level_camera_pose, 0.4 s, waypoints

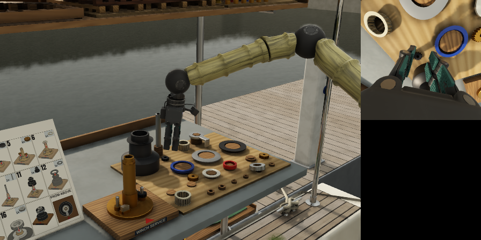R -23 603 1407, -9 100 1, -9 0 -100, 34. Camera 684, 0 34 94, 100 -1 0
R494651602491600501491500400034

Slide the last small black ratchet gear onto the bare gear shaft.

R494663603491600501490500400034
